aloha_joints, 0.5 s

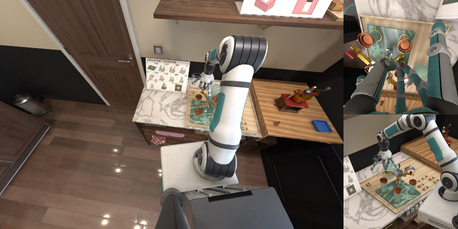R joints 15 37 92 -3 53 50, 611 -155 1110, -5 -2 -100, 45 -89 0, 4, tips 0 -10 146, 98 -32 141, 6 8 147, -6 8 146, -100 -33 140. Torso joints 862. Base. Camera 10 178 1792, 50 -6 -86, -13 -99 0
[0.260, 0.643, 1.614, -0.045, 0.924, 0.876, 0.02, 0.000, -0.010, 0.146, 0.098, -0.032, 0.141, 0.006, 0.008, 0.147, -0.006, 0.008, 0.146, -0.100, -0.033, 0.140, 0.862, 0.000, 0.000, 0.000]

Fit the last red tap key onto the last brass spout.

[0.261, 0.649, 1.630, -0.044, 0.895, 0.885, 0.00, 0.000, 0.005, 0.136, 0.100, -0.033, 0.140, -0.003, -0.003, 0.139, 0.005, -0.004, 0.136, -0.100, -0.033, 0.140, 0.862, 0.000, 0.000, 0.000]
